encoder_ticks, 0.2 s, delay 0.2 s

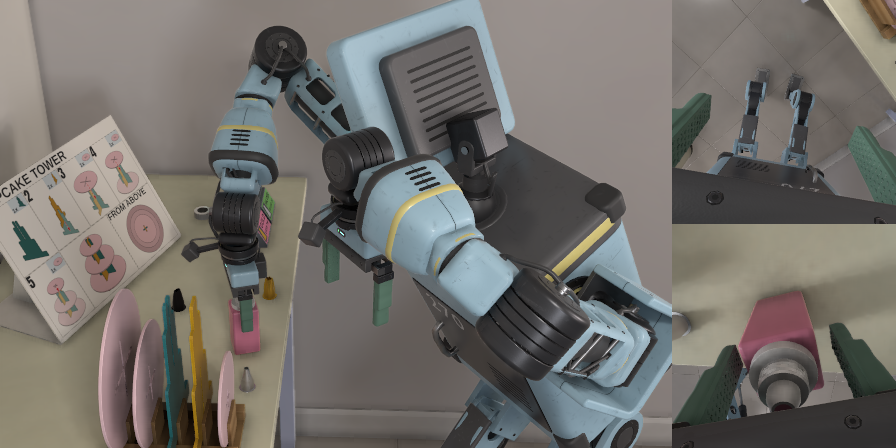R joints 8 131 7 136 109 -52 67, 352 -330 77, -1 0 -100, -31 -95 0, 70. L joints 154 20 -81 100 -52 103 -93, 363 47 345, 0 0 -100, 0 -100 0, 110. Torso joints 390. Base. Camera 969 937 1096, -47 -72 -51, -84 54 0
2137,3538,2130,3592,3288,1456,2811,70,3800,2280,1131,3188,1456,3224,994,110,390,0,0,2048

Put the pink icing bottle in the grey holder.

2135,3538,2130,3593,3285,1459,2813,46,3800,2280,1131,3188,1456,3224,994,110,390,0,0,2048
